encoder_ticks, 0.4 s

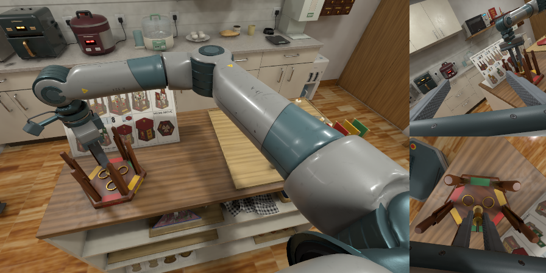R joints 91 6 -90 86 -89 90 -24, 595 76 116, 0 0 -100, 97 25 0, 21. L joints -3 40 54 119 -69 78 -52, 465 475 292, 75 -66 -7, -64 -70 -31, 128. Torso joints 724. Base. Head -28 45. Camera 127 -35 582, 63 -33 -70, -46 -89 0
3084,2115,1020,3024,1034,3072,1770,21,2010,2506,2666,3399,1262,2933,1452,128,724,0,0,2048,1735,2555

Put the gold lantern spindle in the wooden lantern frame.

3073,2116,1013,3026,1024,3062,1770,15,2010,2506,2666,3399,1262,2933,1452,128,724,0,0,2048,1735,2555
